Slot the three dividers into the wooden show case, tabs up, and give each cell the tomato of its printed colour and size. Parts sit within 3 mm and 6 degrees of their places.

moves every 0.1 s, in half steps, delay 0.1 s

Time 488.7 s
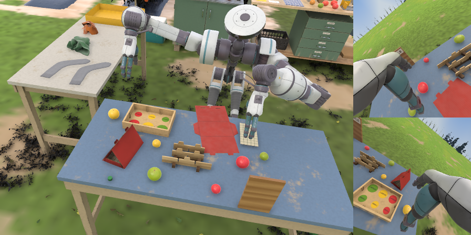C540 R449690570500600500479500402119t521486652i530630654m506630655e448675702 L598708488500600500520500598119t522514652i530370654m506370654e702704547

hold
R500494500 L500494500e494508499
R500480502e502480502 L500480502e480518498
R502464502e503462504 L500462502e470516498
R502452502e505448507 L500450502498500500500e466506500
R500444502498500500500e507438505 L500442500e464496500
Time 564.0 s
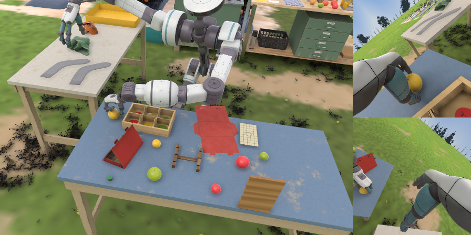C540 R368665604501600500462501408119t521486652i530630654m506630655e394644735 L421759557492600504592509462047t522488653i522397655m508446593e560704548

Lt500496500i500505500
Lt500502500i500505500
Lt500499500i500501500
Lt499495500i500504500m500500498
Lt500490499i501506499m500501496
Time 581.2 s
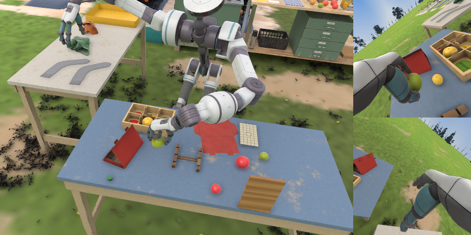C540 R368665604501600500462501408119t521486652i530630654m506630655e394644735 L492735483488599503597512479039t522483653i521404655m509445580e610696540

L504492569504538502500e498506500
L502492569504538502500
L504492569502538500500
L503494571502538500500
L503500575504538502500
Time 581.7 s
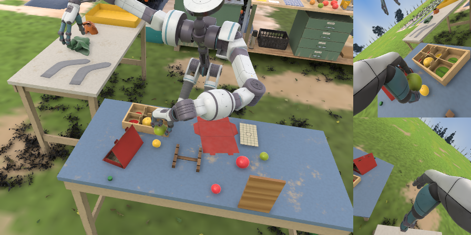C540 R368665604501600500462501408119t521486652i530630654m506630655e394644735 L493733504489599508582514444039t522483653i521404655m509445580e610699541

L503506579504538502500e496512502
L504512583504540500500e494512501
L504516585502538500500e500516504
L504526587502532502500e503526504
L503526575504524502500e505522505
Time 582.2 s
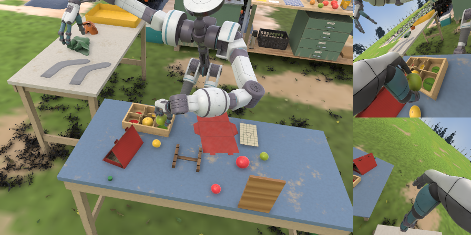C540 R368665604501600500462501408119t521486652i530630654m506630655e394644735 L495736526490599512559515421039t522483653i521404655m509445580e611703542

L503524555504514500500
L502514532
hold
L500502502
hold
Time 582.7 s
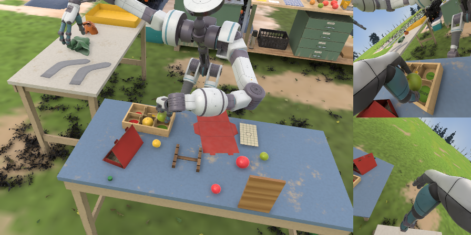C540 R368665604501600500462501408119t521486652i530630654m506630655e394644735 L495740534490599514554517418039t522483653i521404655m509445580e612706542

hold
hold
L498512502
L496526503
L496536503500502498500
L496540502
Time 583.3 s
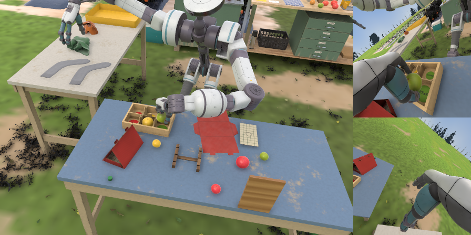C540 R368665604501600500462501408119t521486652i530630654m506630655e394644735 L495743535490599514554517417039t522483653i521404655m509445580e612707543

L498542502e498514502
L500536500e502510502
L500524498
L500518500
hold
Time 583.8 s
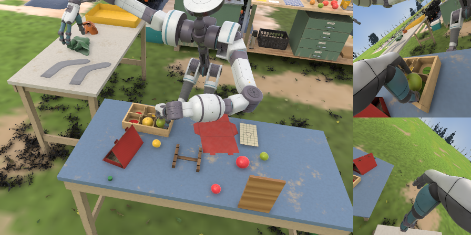C540 R368665604501600500462501408119t521486652i530630654m506630655e394644735 L494752534491599514553517417039t522483653i521404655m509445580e611711543

hold
L500500500
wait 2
Lt500493500i501507499m500500499
Lt500498500i500502500
Lt500501500i500499500m500500501
L500496500m500500501
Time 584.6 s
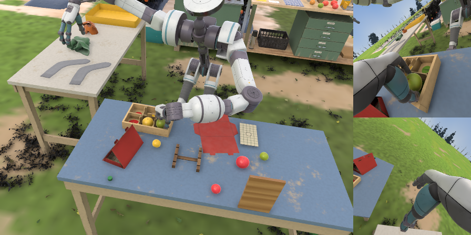C540 R368665604501600500462501408119t521486652i530630654m506630655e394644735 L494754535491599514553516417039t522483653i521403655m509445579e611712544

L500490500t500501500
L500484500
L500484500
L500490500
Lt500499500i500498500m500501505
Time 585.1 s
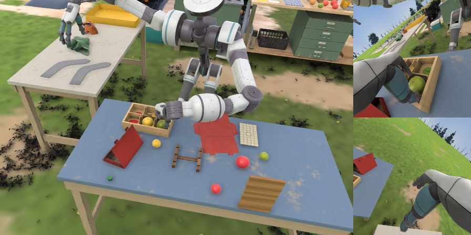C540 R368665604501600500462501408119t521486652i530630654m506630655e394644735 L494751535491599514553516417041t522484653i521403655m509445580e611711543

Lm500501508
Lt499499500i500499500m500501509
Lm500500507
Lm500500505
hold
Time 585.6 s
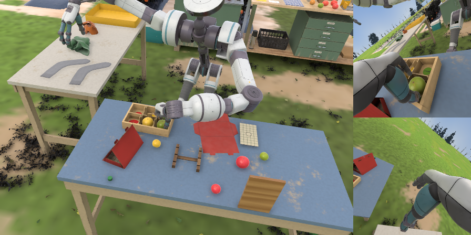C540 R368665604501600500462501408119t521486652i530630654m506630655e394644735 L494751535491599514553516417040t521483653i521401655m509446590e611711543

hold
L500502500496500498500t500496500i500504500
L502504502493500495500t500495500i500505500
L502506504491500495500t500495500i500505500
L502506504493500495500t500501500i500505500
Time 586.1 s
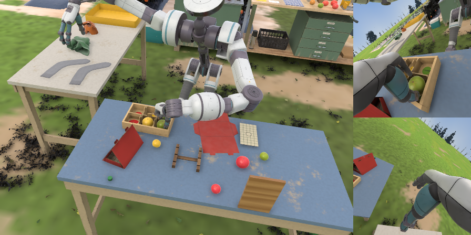C540 R368665604501600500462501408119t521486652i530630654m506630655e394644735 L494751535494599511554512417035t521480653i521405655m509446592e611710543

L502506504493500495500i500505500
L502506502493500495500i500505500
Lt500497500i500502500
L500504500498500498500t501492499i501505499m500500497
Lt501491499i501506499m500501496
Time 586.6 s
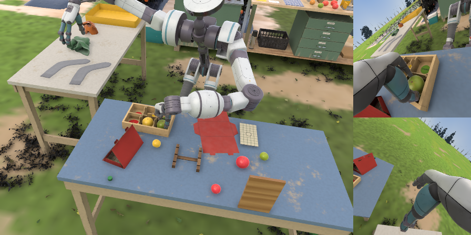C540 R368665604501600500462501408119t521486652i530630654m506630655e394644735 L495752535497600505554506416034t521481653i522409655m509446592e611709543

L500502500t501491499i501507499m500500496
Lm500500496
Lm500500496
Lt500493500m500500496
hold
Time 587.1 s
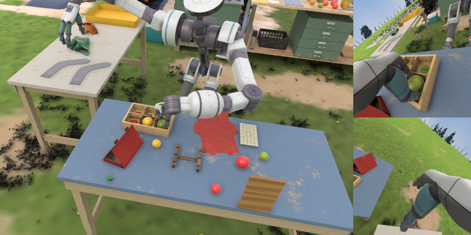C540 R368665604501600500462501408119t521486652i530630654m506630655e394644735 L495753535498600505554505416031t521479653i522409655m509446585e611708543

Li501507499m500500496
hold
hold
L498502496m500499498
L497502492
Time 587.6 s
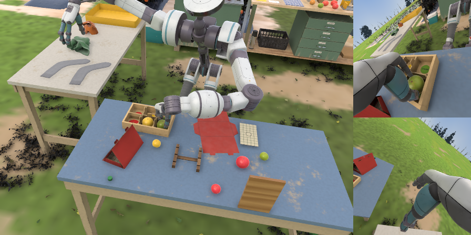C540 R368665604501600500462501408119t521486652i530630654m506630655e394644735 L495753535498600505554505416031t521479653i522410654m509446581e611708543

L497502492
Lm500499499
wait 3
L498502500t500497500i500503500
Lt500499500i500501500
Lt500501500i500499500
hold
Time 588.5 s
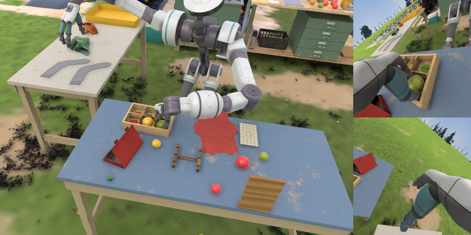C540 R368665604501600500462501408119t521486652i530630654m506630655e394644735 L494753534498600505554505416032t521479654i522409655m509444579e610708543

Lt500501500i500499500
hold
L500498500
L500494500e502490498
L500488500
L500484500
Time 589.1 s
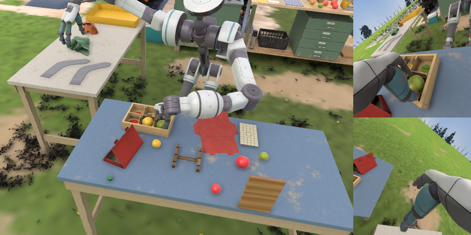C540 R368665604501600500462501408119t521486652i530630654m506630655e394644735 L494752534498600505554505416035t521481654i522407655m509444579e610708542

L500486500t500499500i500499500m500501504
Lt500498500m500501508
Lm500502509
Li500499500m500500508
Lm500500506
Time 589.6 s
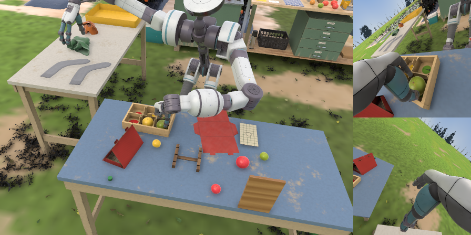C540 R368665604501600500462501408119t521486652i530630654m506630655e394644735 L494750534498600505554505416033t521479654i522406655m509446587e610706542

hold
hold
L500478500
L504454497500498500500t500499500m500500501
L524434487500492500500e525468497
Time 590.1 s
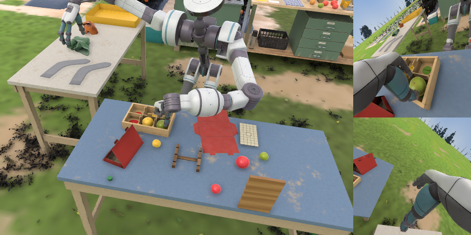C540 R368665604501600500462501408119t521486652i530630654m506630655e394644735 L495745534498600505555505416033t521479654i522406655m509446592e610704542

L547434476500486500500e548464500
L571456462500478502500e574476507
L586486454500472502500e593494517
L595500449502468502500e600500524
L593504449502466500500e597498528
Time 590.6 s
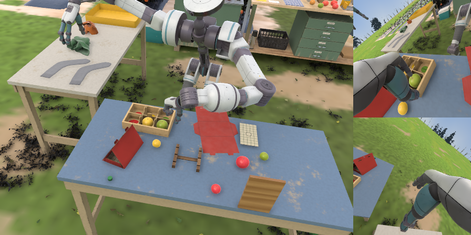C540 R368665604501600500462500408119t521486652i530630654m506630655e394645735 L511736525496600503569505428033t521479654i522406655m509446593e625700543

L588506452500464500500e595496532
L582506456500462500500e587496533
L580502457500462500500e584494536
L577504459500464502500e578496538
L576504459500464502500e576492539
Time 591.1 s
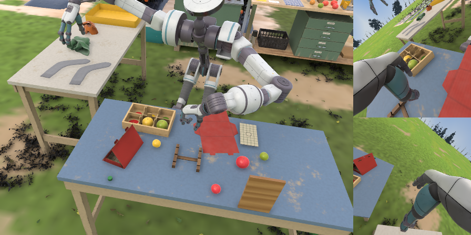C540 R368665604501600500462500408119t521486652i530630654m506630655e394645735 L534737512494600503589506455033t521479654i522406655m509446593e650699551

L573506461500462500500
L573504461500462500500
L573504461500462502500
L575504461500464502500
L575504461500464500500e555486541
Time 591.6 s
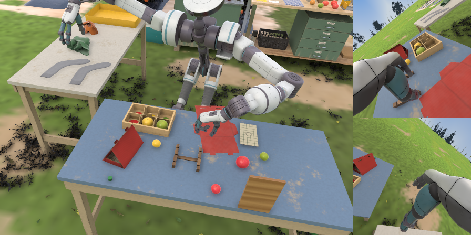C540 R368665604501600500462501408119t521486652i530630654m506630655e394645735 L553738501492600501599508489033t521479654i522406655m509446593e668697562

L575506461500462500500e551484540
L577504459498462500500e548488540
L582506458498464500500e546488540
L586510454500464500500e542490539
L588514452500464502500e538488537
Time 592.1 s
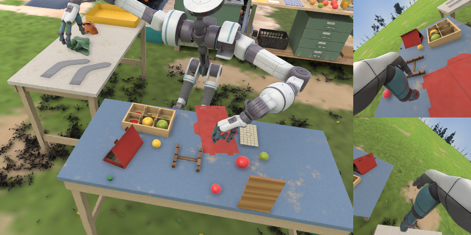C540 R368665604501600500462501408119t521486652i530630654m506630655e394645735 L575739490492600498597508523033t521479654i522406655m509446593e682694572

L588522452500466502500
L586530454498470500500
L580532457498476500500
L563530465498484500500
L543522477500490500500
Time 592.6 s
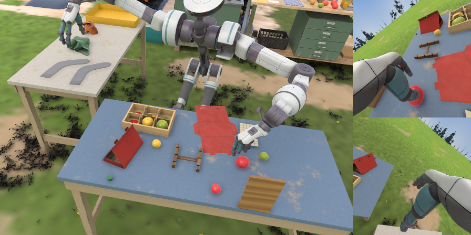C540 R368665604501600500462501408119t521486652i530630654m506630655e394645735 L597746477492600496587509549033t521479654i522406655m509446593e690693581

L522512489500496498500
L506504497
hold
hold
hold
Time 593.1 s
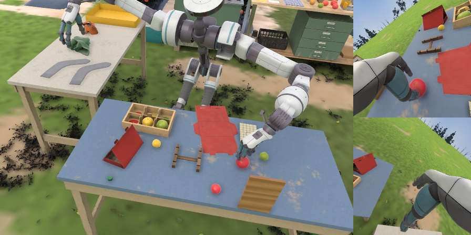C540 R368665604501600500462501408119t521486652i530630654m506630655e394644735 L601748475493600496586508551033t521479654i522406655m509446593e690693582

L500514498t500501500i500498500
L498530496t500505500i500495500
L498540496t500508500i500492500
L498540496t500511500i500490500
L500534498t500510500i499491500
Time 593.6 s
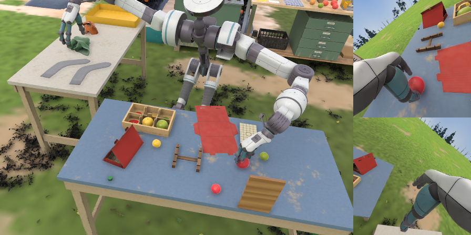C540 R368665604501600500462501408119t521486652i530630654m506630655e394644735 L601755474493600496586508551041t521484654i522399655m509446593e690695581

L500526500
L500514502i500497500
hold
hold
hold
hold
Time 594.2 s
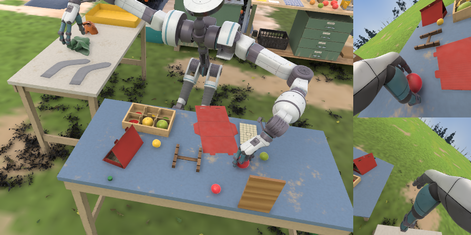C540 R368665604501600500462501408119t521486652i530630654m506630655e394644735 L601759474493600496586508551053t521492654i522392655m509446593e689696581

Lt500498500i500503500
Lt500496500i500504500
Li500504500
Lt500497500i500505500
Lt500497500i500505500
Li500505500
Lt500497500i500505500
Lt500497500i500505500
